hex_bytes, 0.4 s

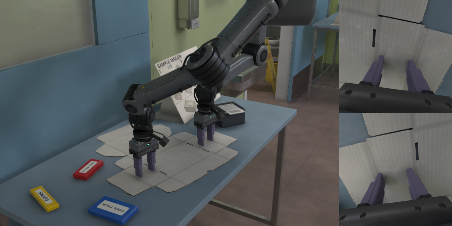R 132 704 1470, 0 100 1, -70 1 -71, 48. L -100 704 1235, 1 100 0, -70 0 -71, 48. Base. Camera 1574, -1 37 93, 100 2 0

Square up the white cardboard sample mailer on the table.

8007F88948008008007CD8007FF8848008008007D2800800800
